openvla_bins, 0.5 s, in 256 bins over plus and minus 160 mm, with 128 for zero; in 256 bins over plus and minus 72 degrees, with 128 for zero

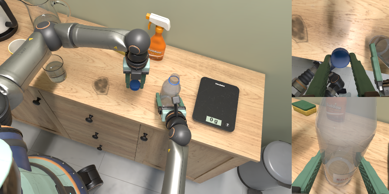R 84 -4 870, -9 -53 84, 99 0 10, 66. L -39 -44 803, -8 47 88, 100 4 7, 38. Camera 804, 8 -48 -88

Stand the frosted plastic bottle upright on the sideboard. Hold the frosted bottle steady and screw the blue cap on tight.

128 128 128 128 128 128 195 172 97 64 134 96 68 106
